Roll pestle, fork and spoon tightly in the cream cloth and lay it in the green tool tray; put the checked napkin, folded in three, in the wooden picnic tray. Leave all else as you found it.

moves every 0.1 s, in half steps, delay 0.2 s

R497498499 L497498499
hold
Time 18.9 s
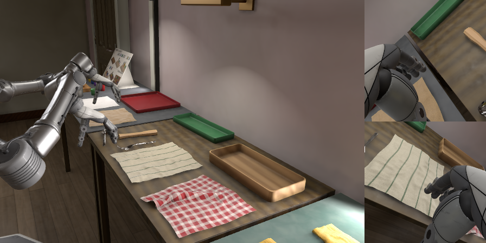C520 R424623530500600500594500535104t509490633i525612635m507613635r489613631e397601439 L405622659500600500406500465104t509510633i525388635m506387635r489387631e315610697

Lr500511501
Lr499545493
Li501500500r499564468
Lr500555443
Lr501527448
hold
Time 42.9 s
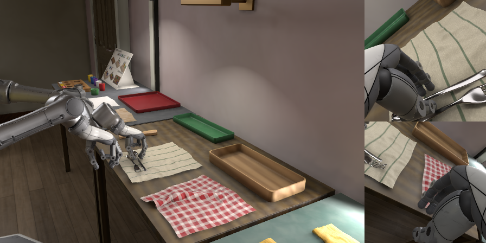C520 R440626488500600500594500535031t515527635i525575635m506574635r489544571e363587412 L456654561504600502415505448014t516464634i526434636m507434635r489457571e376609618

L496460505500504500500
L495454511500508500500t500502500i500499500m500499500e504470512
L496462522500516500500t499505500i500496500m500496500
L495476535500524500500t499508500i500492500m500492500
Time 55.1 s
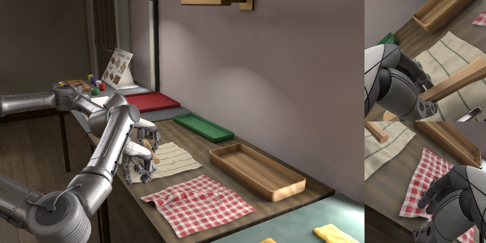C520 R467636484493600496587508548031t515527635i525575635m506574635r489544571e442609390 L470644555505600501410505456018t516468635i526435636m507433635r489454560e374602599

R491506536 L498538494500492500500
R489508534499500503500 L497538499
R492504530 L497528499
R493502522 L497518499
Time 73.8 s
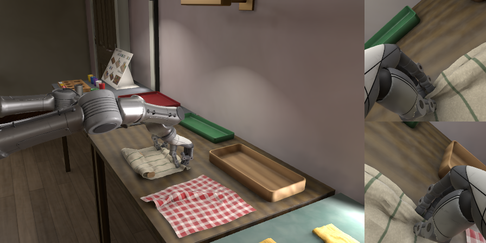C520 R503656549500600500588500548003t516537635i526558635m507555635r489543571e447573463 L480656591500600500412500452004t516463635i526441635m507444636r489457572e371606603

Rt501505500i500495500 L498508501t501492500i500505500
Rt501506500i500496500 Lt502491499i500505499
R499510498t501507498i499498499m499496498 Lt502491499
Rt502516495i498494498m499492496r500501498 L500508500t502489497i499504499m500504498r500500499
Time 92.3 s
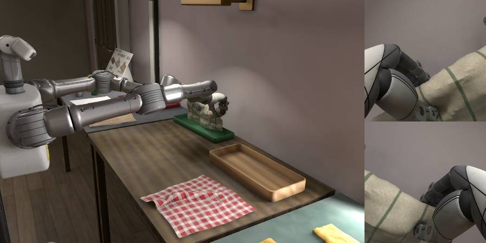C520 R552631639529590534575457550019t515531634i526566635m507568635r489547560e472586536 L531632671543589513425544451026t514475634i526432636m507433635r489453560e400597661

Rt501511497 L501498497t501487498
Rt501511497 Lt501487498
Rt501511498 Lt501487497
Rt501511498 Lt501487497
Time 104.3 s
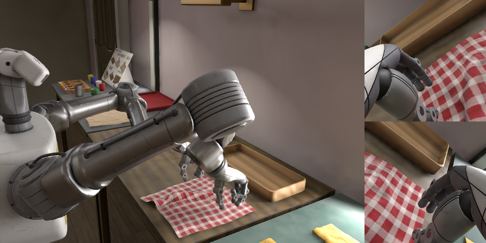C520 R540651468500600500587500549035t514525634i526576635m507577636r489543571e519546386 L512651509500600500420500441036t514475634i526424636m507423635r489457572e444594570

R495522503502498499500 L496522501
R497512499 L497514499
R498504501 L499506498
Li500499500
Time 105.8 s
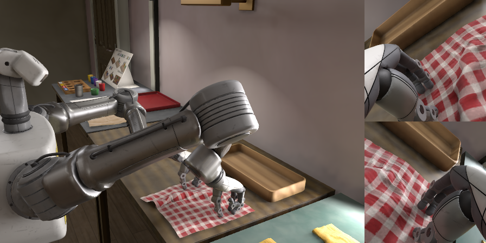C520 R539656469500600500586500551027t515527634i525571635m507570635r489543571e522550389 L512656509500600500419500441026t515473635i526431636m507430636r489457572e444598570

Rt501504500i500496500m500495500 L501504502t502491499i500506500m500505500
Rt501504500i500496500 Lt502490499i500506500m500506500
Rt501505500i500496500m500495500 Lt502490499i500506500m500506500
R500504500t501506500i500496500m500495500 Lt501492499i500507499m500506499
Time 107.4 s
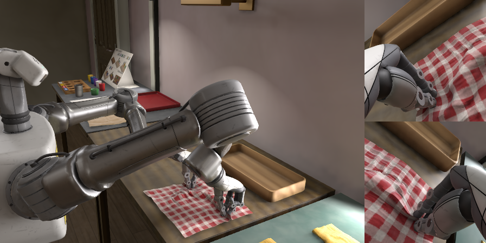C520 R539656469500600500586500551000t516538635i526553635m507552636r489543570e522550389 L512656509500600500419500441000t517458636i525450634m507447636r489457569e444598570

Rt503525491r500500497 L500504500t503472489r500500497
Rt503524491r500500497 Lt503475490r500500497
Rt503523491i498488495r500500497 Lt503476490m502507496r500500497
Rt503523491r500500497 Lt503476490r500499497
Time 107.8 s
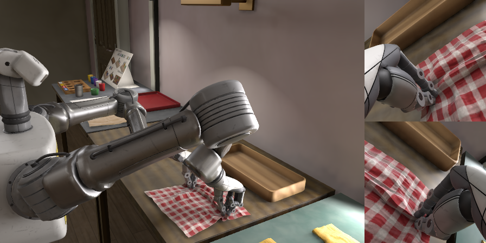C520 R539656469500600500586500551000t517541635i524554635m507550635r489544567e522550389 L512656509500600500419500441000t518455635i527448635m503452634r489457566e444598570

Rt503523491r500501497 Lt503476490r500499497
Rt503523491r500501497 Lt503476490r500499497
Rt503523491i496490496r500501497 Lt503476490
R500498500t503523491r500501498 L498496501t503476490r500499498
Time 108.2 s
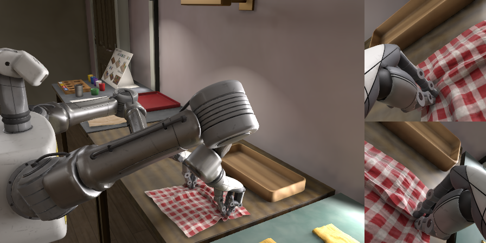C520 R539656469500600500586500551000t517541635i526552635m507551635r489544563e522550389 L512656509500600500419500441000t518455635i527448635m503452634r489456562e444598570

R501488502t503523491 L499486503t503476490
R504472502t503523491r500502499 L502470503t503476490r500498499
R502454503t503523491i497490496 L502454503t503477490
R501452502t503523491 L499454503t503477490
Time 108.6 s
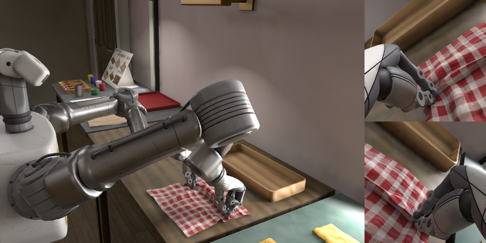C520 R540653469500600500586500551000t517541635i526552635m507551635r489546561e521549388 L513652510500600500419500441000t518453635i527447635m503452634r489454561e444596570

R501462502t503523491 L499462503t503477491
R501476502t503523491 L501476502t502478491
Rt503523491 L501490502t502478491
R498496501t503523491 Lt502478491
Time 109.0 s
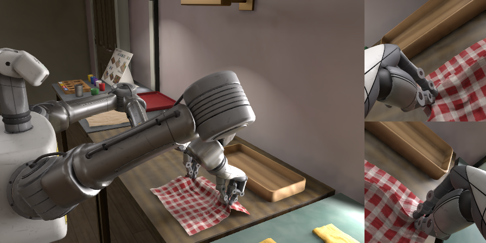C520 R541646470500600500586500551000t517541635i527552635m507551635r489547560e518545385 L513646510500600500419500441000t518452635i528447635m503452634r489453560e444592571

Rt503523491 Lt502478491
Rt503523491 Lt502478491
Rt503523491 Lt502478490
Rt503523491 Lt502479490
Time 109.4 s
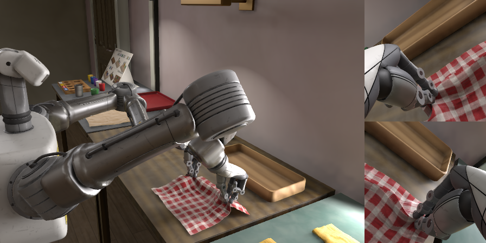C520 R541646470500600500586500551000t517541635i527552635m507551635r489547560e518545385 L513645510500600500419500441000t518452635i528446636m503453634r489453560e444592571

Rt503523491 Lt502479490
Rt503523491 Lt502480491
Rt503523491 Lt502480491
R497494499t503523491 L497494499t502480491
R498486501t503523491 L498486501t502480491
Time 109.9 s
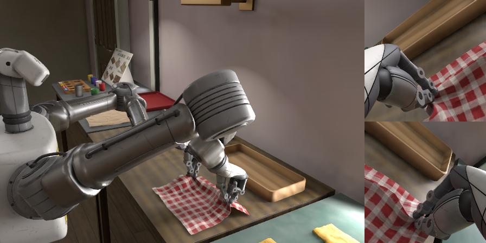C520 R541646470500600500586500551000t517541635i527552635m507551635r489547560e518545385 L513646510500600500419500441000t518451634i528446636m504454633r489453560e444592571

R500474500501498497500t503523491 L499474503501502497500t502480491
R501462502502496496500t503523491e489484491 L499462503502502496500t502480491e494474502
R503450505502496496500t503523491 L502450506504502495500t502480491e494466502
R508438509502498496500t503523491 L507440514504504495500t502480491e491464501
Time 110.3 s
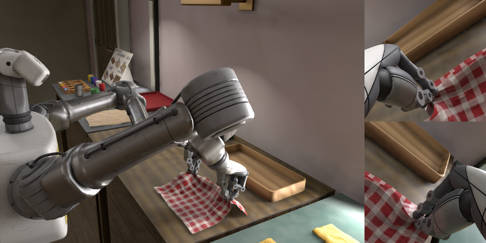C520 R541639470502600501585498553000t517541635i527551635m507551635r489547560e516542383 L513639511502600501418502442000t518450634i528446636m504454633r489453560e443588571

R516428516504498495500t503523491 L516430520504504495500t502480491
R523422523504498492500t503523491 L523420526503504493500t502480491
R529418531504500492500t503523491 L528418534504504492500t502480491
R533416538504500492500t503523491 L537416543504506492500t502480491
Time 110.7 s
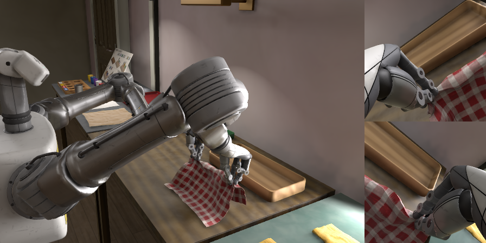C520 R546624474506600504584493554000t517541635i527551635m507551635r489547560e513538380 L518624516506600504417507445000t518450634i528446636m504454633r489453560e440580572

R541422545504502492500t503523491e495486528 L545422547504506492500t502480491
R547430550504504492500t503523491e498488540 L551428552504504492500t502480491
R551438552505504494500t503523491e503496547 L553438556504504492500t502480491
R552446554504504495500t503523491 L556446556505504494500t502480491
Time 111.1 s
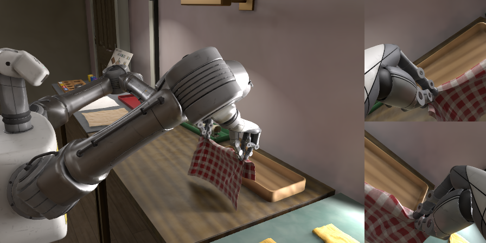C520 R554610483511599506584488552000t517541635i526551635m507551635r489547560e511535385 L527610525511599506415512448000t518450634i528446636m504454633r489453560e437573572

R552456554504504495500t503523491 L556458556504504495500t502480491e504486492
R552466554504502495500t503523491 L556466556t502480491
R551476552t503523491 L556474556502502496500t502480491
R554482553502502496500t503523491 L557484555t502480491
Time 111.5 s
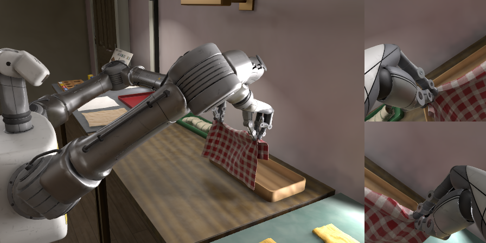C520 R566600495513599508585485550000t517541635i526551635m507551635r489547560e513536396 L540600537513599508414515451000t518450634i528446636m504454633r489453560e438569571

R554492550t503523491 L556492553t502480491
R551498550t503523491 L556498553t502480491
R549502546t503523491 L553504549t502480491
R548506542t503523491 L550508544t502480491e532514476
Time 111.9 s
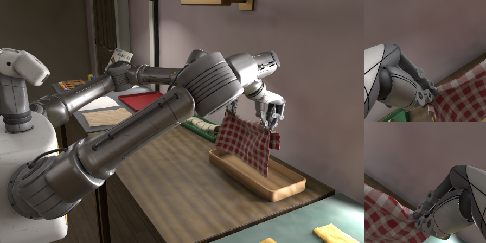C520 R580598507514599508585484549000t517541635i526551635m507551635r489547560e517542408 L554597550514599508414516451000t518450634i528446636m504454633r489453560e443571567

R545510537t503523491 L546510539t502480491e531512474
R541514535t503523491 L544514533t502480491e531514471
R537516528t503523491 L538516527t502480491
R529516521t503523491 L532518522t502480491
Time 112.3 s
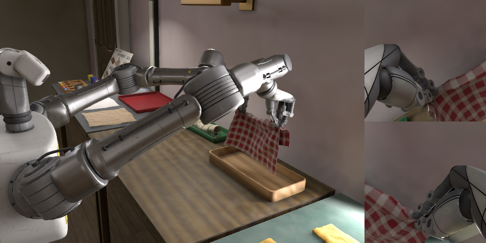C520 R590600515514599508585484549000t517541635i526551635m507551635r489547560e519551420 L565600559514599508414516451000t518450634i528446636m504454633r489453560e448572562

R522514514t503523491 L522516514t502480491
R517512510t503523491 L516514509t502480491
R512508506t503523491 L512510506501500497500t502480491
R507506503t503523491 L506506505t502480491
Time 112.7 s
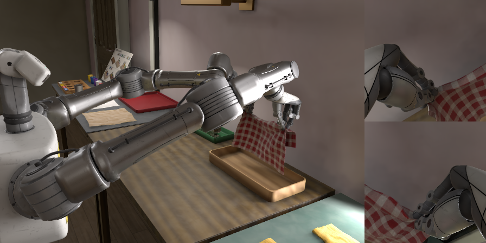C520 R595603519515599508585483549000t517541635i526551635m507551635r489547560e520557427 L570603562514599508414517451000t518450634i528446636m504454633r489453560e453575558

R501504502t503523491 L503504501t502480491
Rt503523491 Lt502480491
Rt503523491 Lt502480491
Rt503523491 Lt502480491
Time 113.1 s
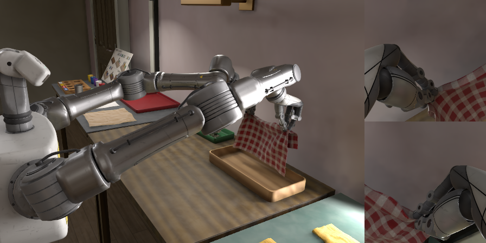C520 R596604519515599508585483549000t517541635i526551635m507551635r489547560e521559428 L571604562515598508414517451000t518450634i528446636m504454633r489453560e454576558

Rt503523491 L497498499t502480491
Rt503523491 Lt502480491
Rt503523491 Lt502480491
Rt503523491 Lt502480491
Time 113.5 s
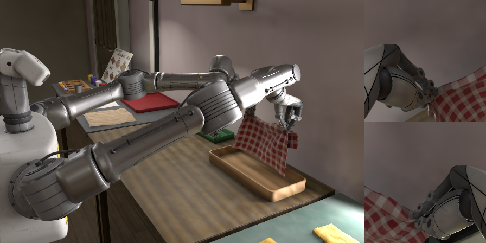C520 R596604519515599508585483549000t517541635i526551635m507551635r489547560e521559428 L571604562515598508414517451000t518450634i528446636m504454633r489453560e454576557

Rt503523491 Lt502480491
Rt503523491 Lt502480491
Rt503523491 Lt502480491
Rt503523491 Lt502480491
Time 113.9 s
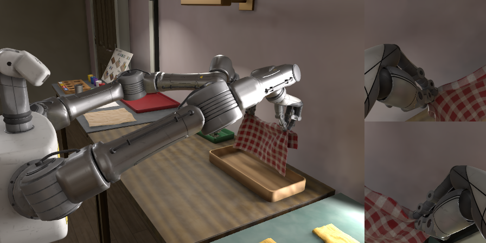C520 R596604519515599508585483549000t517541635i526551635m507551635r489547560e521559428 L571604562515598508414517451000t518450634i528446636m504454633r489453560e454576557

Rt503523491 Lt502480491
Rt503523491 Lt502480491
Rt503523491 Lt502480491
R499498498t503523491 L497498499t502480491
R503502501t503523491 L502502503t502480491
R508510504t503523491 L506510505t502480491
R513518508t503523491 L511518509500498500500t502480491
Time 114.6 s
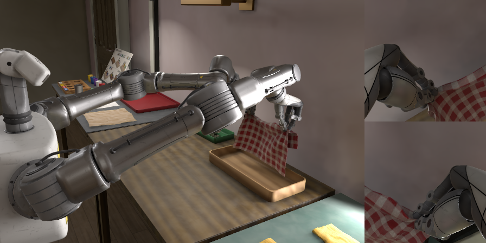C520 R597604519515599508585483549000t517541635i526551635m507551635r489547560e521560429 L572604563515598508414517451000t518450634i528446636m504454633r489453560e454576557

R515522507t503523491 L512522511t502480491
R506524501502500499500t503523491 L505524504t502480491
R494522495t503523491 L492524496t502480491
R479516488t503523491 L478518489t502480491
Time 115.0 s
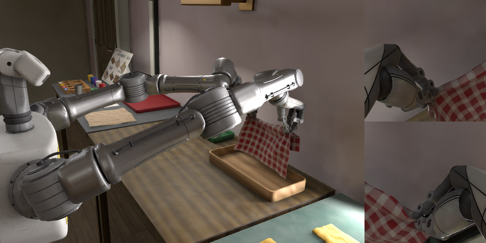C520 R599609521515599508585483549000t517541635i526551635m507551635r489547560e521564431 L574608565515599508415517451000t518450634i528446636m504454633r489453560e456579555

R467512484t503523491 L469512483t502480491
R464510479t503523491 L465512481t502480491
R462514477t503523491 L464516479t502480491e480502524
R465520478t503523491e499482481 L466520479t502480491e482506520
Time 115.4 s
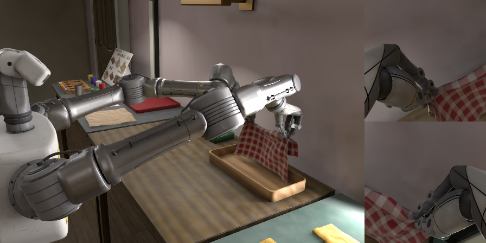C520 R594613518516598509585482549000t517541635i526551635m507551635r489547560e522560425 L569613562516598509415518451000t518450634i528446636m504454633r489453560e451581561

R466524479t503523491 L468524481t502480491
R465530481t503523491 L466530479t502480491
R466532479t503523491 L465532481t502480491
R465534478t503523491 L464534479t502480491
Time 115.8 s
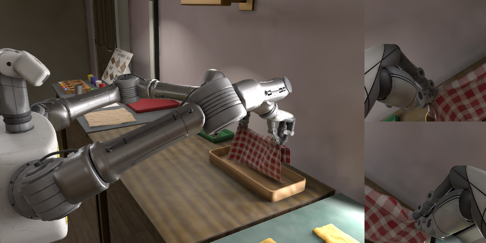C520 R588618514516598509585482549000t517541635i526551635m507551635r489547560e521554419 L563618558516598509415518450000t518450634i528446636m504454633r489453560e446583567

R464532479t503523491 L465534481t502480491
R464534479t503523491 L465534478t502480491
R464534479t503523491 L464534479t502480491
R465534478t503523491 L465534481t502480491e485512513
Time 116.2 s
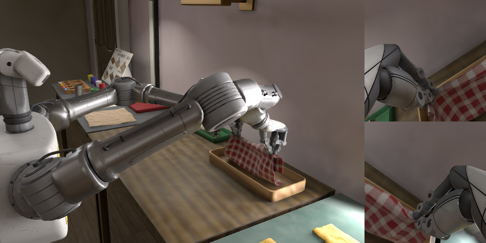C520 R581625510515598509585482549000t517541635i526551635m507551635r489547560e520551416 L556625554516598509415518451000t518450634i528446636m504454633r489453560e442588572

R466532479t503523491e498496501 L468534481t502480491e490512510
R471526483t503523491 L473526485t502480491e491516508
R479516490t503523491 L479516488t502480491
R488510494t503523491 L490508492t502480491
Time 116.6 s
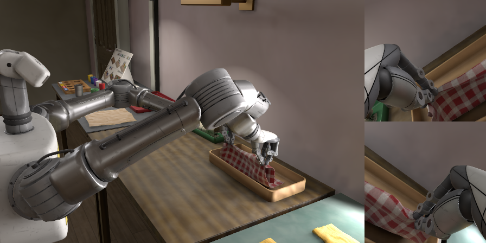C520 R574633506515598509585482549000t517541635i526551635m507551635r489547560e519548414 L549633550515598509415518450000t518450634i528446636m504454633r489453560e438590575

Rt503523491 L498502497t502480491
Rt503523491 Lt502480491
Rt503523491 Lt502480491
Rt503523491 Lt502480491
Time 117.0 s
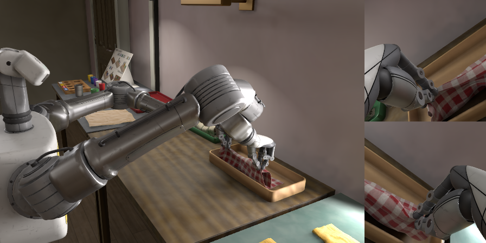C520 R572635505515598509585482549000t517541635i526551635m507551635r489547560e519548414 L547635549515598509415517450000t518450634i528446636m504454633r489453560e438591575

Rt503523491 Lt502480491
Rt503523491 Lt502480491
Rt503523491 Lt502480491
Rt503523491 Lt502480491
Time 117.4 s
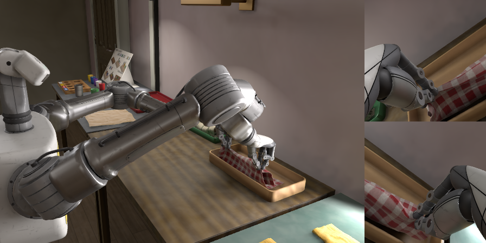C520 R572635505515598509585482549000t517541635i526551635m507551635r489547560e519548414 L547635549515598508415517450000t518450634i528446636m504454633r489453560e438591575

Rt503523491 Lt502480491
Rt503523491 Lt502480491
Rt503523491 Lt502480491
Rt503523491 Lt502480491
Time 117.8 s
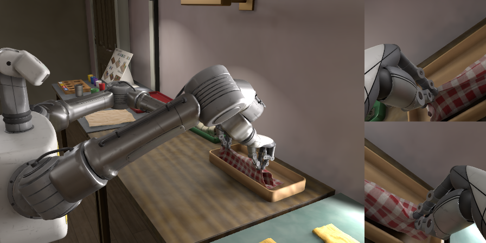C520 R572635505515598509585482549000t517541635i526551635m507551635r489547560e519548414 L547635549515598508415517450000t518450634i528446636m504454633r489453560e438591575

Rt503523491 Lt502480491
Rt503523491 Lt502480491
Rt503523491 Lt502480491
R503498501t503523491 L501496502t502480491
R508500504t503523491 L505494504501500502500t502480491
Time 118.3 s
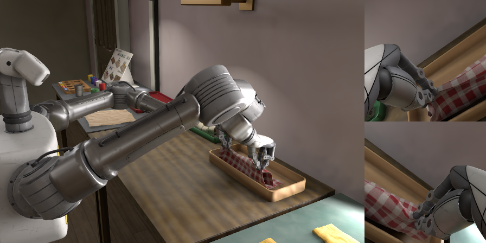C520 R572635505515598509585482549000t517541635i526551635m507551635r489547560e519548414 L547635549515598508415517451000t518450634i528446636m504454633r489453560e438591575

R514506510t503523491 L512496506t502480491
R521510512t503523491 L517502510t502480491
R526514516500498500500t503523491 L521508512t502480491
R525516519t503523491 L522514514t502480491
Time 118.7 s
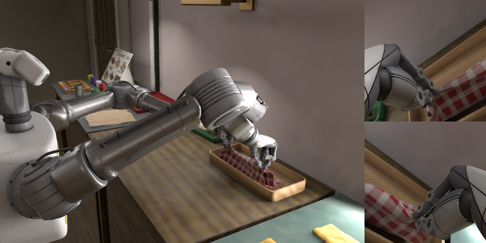C520 R576636508515598509585483549000t517541635i526551635m507551635r489547560e521551416 L550635551514599509415517451000t518450634i528446636m504454633r489453560e440591574

R527522518t503523491 L523522516t502480491
R527524518t503523491 L524526517502498499500t502480491
R528526520500498500500t503523491 L525530519t502480491
R527526518t503523491 L526532516t502480491
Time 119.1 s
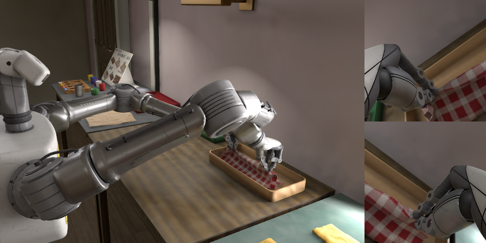C520 R582641511515599509585483550000t517541635i526551635m507551635r489547560e523559420 L555639554514599509415517450000t518450634i528446636m504454633r489453560e443594571

R524528517501498497500t503523491 L524532517499498498500t502480491
R520526515501498497500t503523491 L520530515t502480491
R517526515502498499500t503523491 L517528515502498499500t502480491e519518482
R516524513t503523491 L516528513502498499500t502480491e519514482
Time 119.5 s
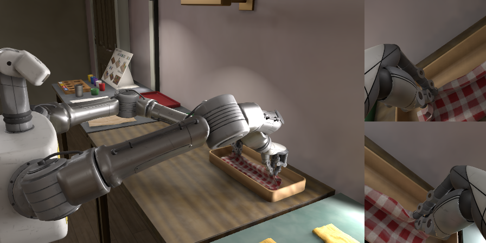C520 R588648516515599508584483552000t517541635i526551635m507551635r489547560e525568425 L561647558514599509416517449000t518450634i528446636m504454633r489453560e446599568

R514520510502498499500t503523491 L515524511t502480491
R509516506t503523491 L508518509500498500500t502480491
R502506503t503523491 L502506503t502480491
Rt503523491 L498500501t502480491
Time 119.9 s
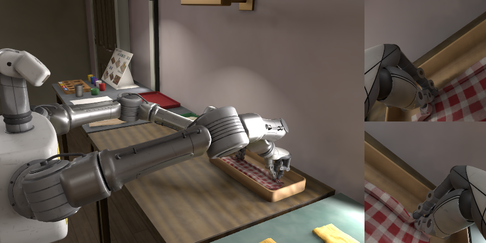C520 R591652518515599509583483553000t517540635i526551635m507551635r489547560e526574427 L565652560514599509416517448000t518450634i528446636m504455633r489453560e449601566

Rt503523491 Lt502480491
Rt503523491 Lt502480491
Rt503523491 Lt502480491
Rt503523491 Lt502480491
Rt502522492i496492497m498492495 Lt502483493i495511496m502503498
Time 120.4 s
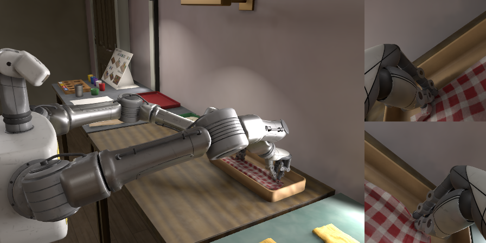C520 R591652518515598509583483552000t517540635i526551635m507551635r489547560e526575428 L565653561514599509416517448000t518450634i528446636m504455633r489453560e449602566

Rt501512495i499502500m499500498r500498504 Lt500494497i496503498m502496500r500502504
Rt500500499i500511502m500511500r500499505 Lt498508500i498494500m502486502r500501507
Rt499495500i500512501m502516501r500497508 Lt497515501i499491500m501483502r500503510
Rt499493500i500514500m502515501r500498507 Lt497519502i498494498m502481503
Rm501508501r500499505 Lt496523504i500495499m502479505
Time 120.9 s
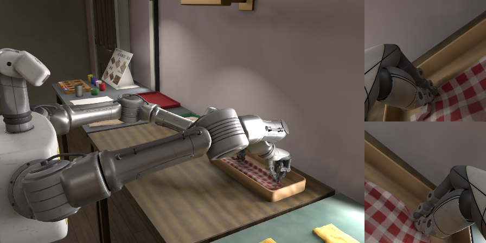C520 R592653518515598509583483552002t517541634i526558637m506559634r489545565e526575428 L565653561514599509416517448000t519447631i527439637m505449631r489455567e449602566

Rt500498500i500505499m500502500r500500503 Lt495527505i499498499m503477507
Lt494531506m503475508
Ri500499500 L499498498501500497500t494535507i499500500m504472510
R500498500502500496500m500499500 L503498501504500495500t493539508m504469511
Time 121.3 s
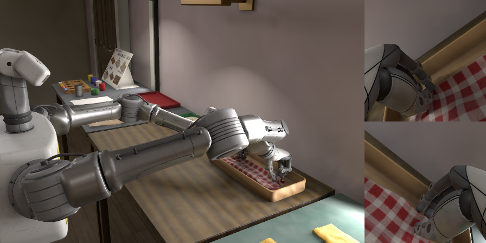C520 R592653518515598509583483552015t516535634i525567635m507567635r489544571e526575428 L565653561514599509416517448000t520447627i526435635m506448628r489457571e449602566

R503498501506500491500 L505498504506500491500t498511502m501492502
R505498504509500484500 L510498508509500484500t502483498i499504499m498512497r500500499
R505494504512500482500 L513494508511500480500t504468494i499507497m497520494r500500497
R503484505510500483500e485478525 L513484508509500482500t504468492i499509497m498518494
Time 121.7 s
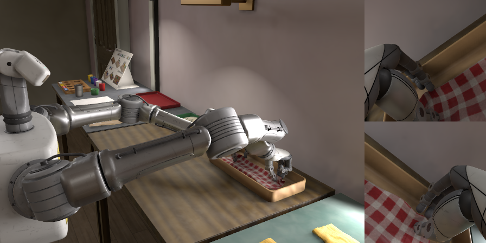C520 R593653518519597512583478552014t516535634i525566635m507566635r489544571e525573429 L566652561519597512417523448036t513480635i525434636m509421638r489457571e448604566

R500470500508500487500 L506470505507500485500t500502501i501497501m499500500r500500501
R495452496 L498452501504500492500t498512503m500496502r500500503
R488438486500502500500t499496500i500503500m500504500 L487438495500500500500i501494502m500494503
R478430472496502508500t499493500i500507500m500507500 L470430489496502508500t498509501i500493501m500494501e492452513
